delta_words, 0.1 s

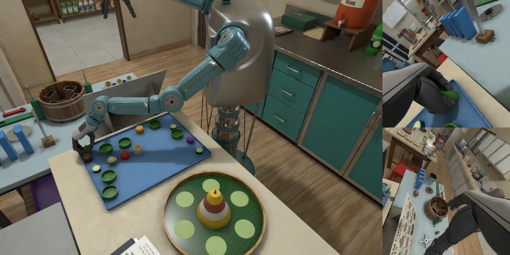R -296 335 1103, 0 100 0, -100 0 -3, 96, tips 15 -12 123, 21 106 124, 4 106 125. L -454 785 783, -1 100 -1, 86 1 50, 17, tips 15 -30 124, 21 -61 125, 4 -62 125. Base. Camera 813, 0 65 76, 100 0 0

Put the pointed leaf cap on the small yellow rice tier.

L right 10 down 1 away 7 close 15t500494498i500503499m500504499
